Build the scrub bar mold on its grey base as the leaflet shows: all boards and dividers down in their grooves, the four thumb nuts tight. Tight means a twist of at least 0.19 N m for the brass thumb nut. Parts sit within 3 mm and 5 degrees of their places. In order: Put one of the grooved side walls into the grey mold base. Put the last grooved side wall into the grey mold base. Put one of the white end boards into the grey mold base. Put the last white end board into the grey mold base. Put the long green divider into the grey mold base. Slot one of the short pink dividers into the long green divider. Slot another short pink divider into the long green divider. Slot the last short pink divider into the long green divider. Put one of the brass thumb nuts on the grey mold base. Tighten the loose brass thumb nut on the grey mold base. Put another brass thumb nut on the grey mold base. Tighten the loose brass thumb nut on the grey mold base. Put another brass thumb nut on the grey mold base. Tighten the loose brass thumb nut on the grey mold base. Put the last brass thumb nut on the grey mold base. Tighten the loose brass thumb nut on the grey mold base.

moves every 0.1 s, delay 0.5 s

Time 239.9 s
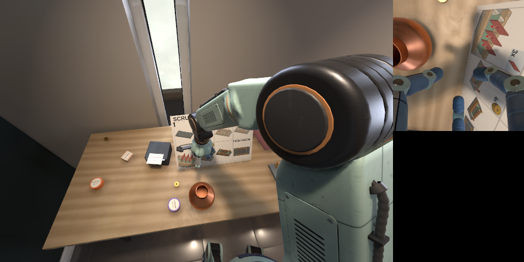C550 R505651335500600500525500597049t500467647i528516647m472516647e534527280 E508550

B496539501
B496539501
B496538500
B496539500
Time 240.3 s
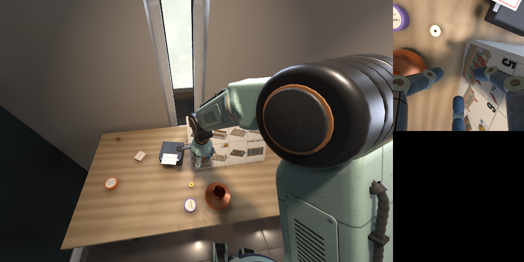C550 R505651335500600500525500597049t500467647i528516647m472516647e534527280 E508550

B496538501
B496538501
B496537501
B497535501
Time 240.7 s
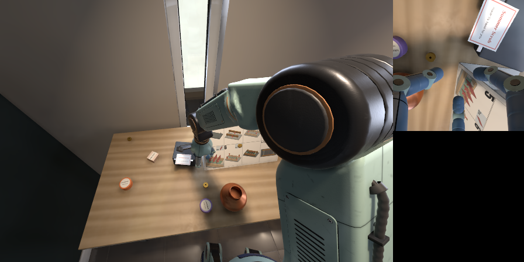C550 R505651336500600500525500597049t500467647i528516647m472516647e534527280 E508550

B497535501
B497534501
B496534501
B496534501
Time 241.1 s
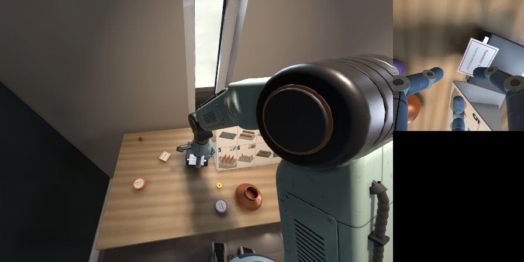C550 R505651336500600500525500597049t500467647i528516647m472516647e534527280 E508550

B497532501
B497531501
B497530500
B497529500
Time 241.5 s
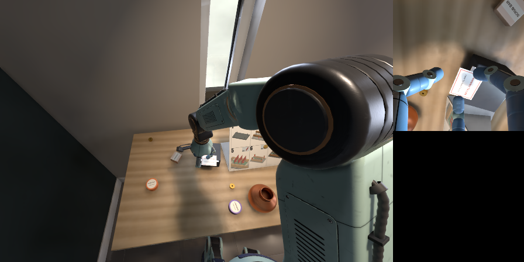C550 R505651336500600500525500597049t500467647i528516647m472516647e534527280 E508550

B497529501
B497528501
B497527501
B497525500
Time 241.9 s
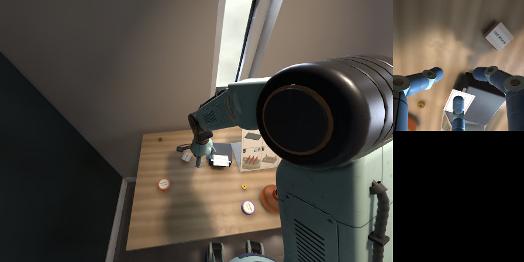C550 R505651336500600500525500597049t500467647i528516647m472516647e534527280 E508550

B498524500
B498523501
B498522501
B498521500
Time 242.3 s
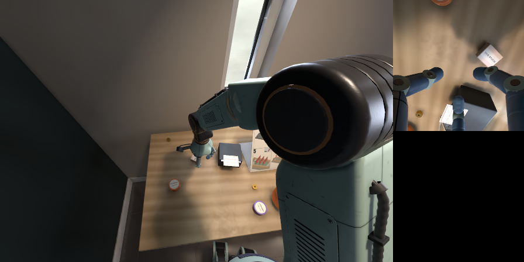C550 R505651336500600500525500597049t500467647i528516647m472516647e534527280 E508550

B498519500
B498518501
B498517501
B498516500
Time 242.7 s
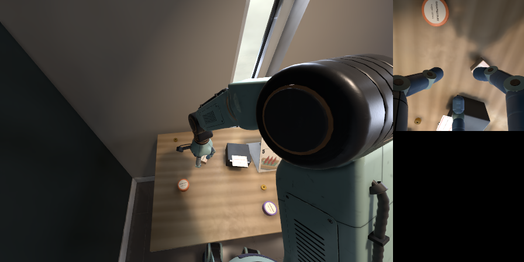C550 R505651336500600500525500597049t500467647i528516647m472516647e534527280 E508550

B499514500
B499513500
B499512500
B499511500
